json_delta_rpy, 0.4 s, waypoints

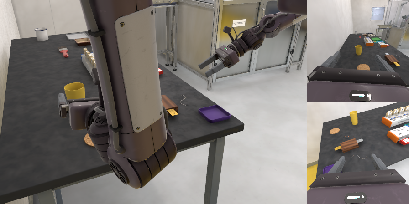R 487 -120 967, 43 73 -53, 85 -52 -4, 82. L 354 427 1076, 96 -26 -11, -27 -96 -12, 110. Camera -158 645 1344, 70 -54 -47, -62 -78 -2

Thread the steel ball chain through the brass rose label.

{"right": {"position": {"x": 60.1, "y": 31.5, "z": -65.7}, "rotation": {"roll": -19.7, "pitch": 9.5, "yaw": -14.8}, "grip": 0.49}, "left": {"position": {"x": 0.2, "y": 0.5, "z": -0.3}}}
